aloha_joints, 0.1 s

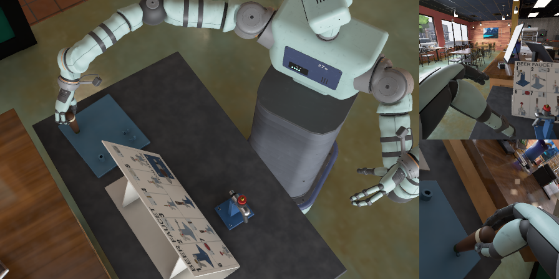R joints 75 85 -72 53 129 -58 -4, 588 -595 111, -1 0 -100, 100 -2 -1, 25, tips 13 22 104, 20 59 105, 5 60 105. L joints 52 37 34 127 118 -137 107, 457 266 332, 29 -72 -63, -95 -16 -26, 81, tips 13 10 103, 18 -89 104, 3 -89 105. Torso joints 213. Base. Camera 1080 175 1522, -41 -22 -89, -50 86 2
[0.904, 0.647, 0.591, 2.224, 2.064, -2.386, 1.874, 1.00, 0.013, 0.010, 0.103, 0.018, -0.089, 0.104, 0.003, -0.089, 0.105, 1.307, 1.492, -1.263, 0.925, 2.259, -1.018, -0.064, 0.31, 0.013, 0.022, 0.104, 0.020, 0.059, 0.105, 0.005, 0.060, 0.105, 0.213, 0.000, 0.000, 0.000]

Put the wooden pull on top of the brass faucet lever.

[0.904, 0.647, 0.592, 2.224, 2.064, -2.386, 1.873, 1.00, 0.013, 0.010, 0.103, 0.018, -0.089, 0.104, 0.003, -0.089, 0.105, 1.308, 1.492, -1.263, 0.925, 2.259, -1.018, -0.064, 0.12, 0.013, 0.031, 0.102, 0.019, 0.055, 0.104, 0.005, 0.055, 0.104, 0.213, 0.000, 0.000, 0.000]
